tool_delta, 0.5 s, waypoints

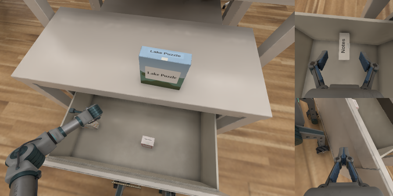R 290 803 -211, -51 61 60, 46 -40 80, 0. L -423 851 247, -64 77 7, 11 1 99, 86. Base. Camera 1112, 0 91 42, 100 0 0

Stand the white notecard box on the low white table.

R500500500500500500500 L444504619502501498500 B500500500
